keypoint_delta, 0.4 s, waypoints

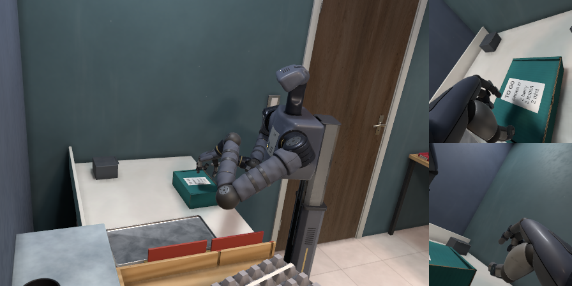R 67 804 1872, -91 41 -1, -41 -90 16, 25, tips 15 19 125, 15 75 126, 6 43 74, -10 40 66, -22 39 59. L 40 786 1660, -4 100 2, 95 4 -31, 40, tips 15 -9 124, 15 -84 125, 6 -43 74, -10 -40 66, -21 -39 60. Base. Camera 932, 4 36 93, 99 -10 0

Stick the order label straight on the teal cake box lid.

R500501500499495501503503499t500500500i500500500m500500500r500500500l501500499 L513470458512497491506502501t499500500i500500500m499500499r500500499l500500500 B500500500
